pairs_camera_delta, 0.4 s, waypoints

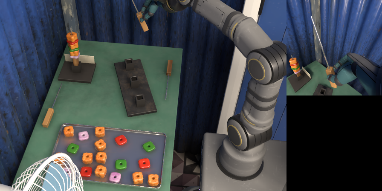R -5 -253 1299, -61 60 52, -14 -73 67, 4, tips 12 28 104, 13 51 105, 5 37 54. Base. Camera 1814, 0 -68 -74

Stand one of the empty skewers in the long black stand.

position x=-19 y=+54 z=-44 rotation rx=-3.5 ry=-15.9 rz=+8.9 grip=-4 thumb thumb_x=+4 thumb_y=+25 thumb_z=-11 index index_x=+5 index_y=-24 index_z=-12 middle middle_x=+0 middle_y=+0 middle_z=+0 | base forward=+0 left=+0 turn_left=+0.0
